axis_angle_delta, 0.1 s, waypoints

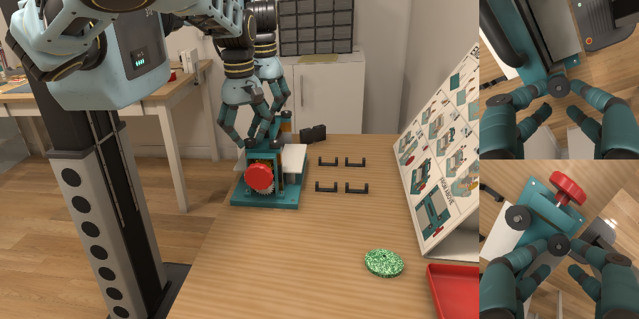R 355 -74 944, 0 0 -100, -80 -60 0, 24, tips 18 -21 131, 19 20 132, -19 19 131, -19 -19 131. L 372 98 943, 0 0 -100, -93 37 0, 24, tips 19 20 131, 19 -20 131, -19 -17 130, -19 17 130. Base. Camera 546 -757 1257, -26 85 -46, 96 24 -10

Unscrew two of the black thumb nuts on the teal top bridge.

right position: -0.5 -0.6 0.1; rotation: 0.00 0.00 1.00 25.0; gripper: 0.6; thumb: 0.0 1.8 -0.8; index: 0.0 -3.1 -1.6; middle: 0.0 -2.8 -1.4; ring: 0.0 2.9 -1.5
left position: -0.8 0.1 0.1; rotation: 0.00 0.00 1.00 25.0; gripper: 0.7; thumb: 0.0 -1.1 -0.4; index: 0.0 1.8 -0.6; middle: 0.0 1.3 -0.5; ring: 0.0 -1.4 -0.5
base: 0.0 0.0 0.0
